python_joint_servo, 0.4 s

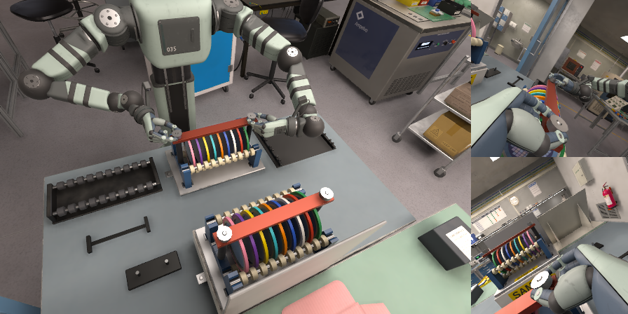R joints 50 65 87 137 -47 39 -53, 479 -128 181, 56 82 -14, 83 -56 0, 13, tips 13 21 104, 13 54 105, 6 38 52, -9 36 47. L joints 78 33 75 50 -31 -97 2, 485 128 182, -89 -44 -14, -44 90 0, 13, tips 12 -20 104, 13 -54 104, 6 -38 53, -8 -36 47. Torso joints 765. Base. Camera 1009 -220 734, -55 32 -77, 41 91 9
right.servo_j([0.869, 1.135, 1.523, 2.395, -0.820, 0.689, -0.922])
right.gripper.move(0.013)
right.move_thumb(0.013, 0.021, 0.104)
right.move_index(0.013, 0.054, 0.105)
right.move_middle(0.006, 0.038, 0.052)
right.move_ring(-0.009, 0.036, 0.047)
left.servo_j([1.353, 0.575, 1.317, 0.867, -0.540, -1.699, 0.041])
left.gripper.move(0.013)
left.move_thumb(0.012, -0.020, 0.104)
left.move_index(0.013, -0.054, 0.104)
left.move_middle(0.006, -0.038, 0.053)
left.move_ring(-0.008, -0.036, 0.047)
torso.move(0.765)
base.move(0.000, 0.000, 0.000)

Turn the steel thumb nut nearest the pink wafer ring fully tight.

right.servo_j([0.879, 1.146, 1.521, 2.394, -0.797, 0.681, -0.899])
right.gripper.move(0.014)
right.move_thumb(0.013, 0.019, 0.104)
right.move_index(0.013, 0.056, 0.105)
left.servo_j([1.350, 0.573, 1.321, 0.859, -0.535, -1.705, 0.038])
left.gripper.move(0.014)
left.move_thumb(0.012, -0.019, 0.104)
left.move_index(0.013, -0.054, 0.106)
left.move_ring(-0.008, -0.036, 0.046)
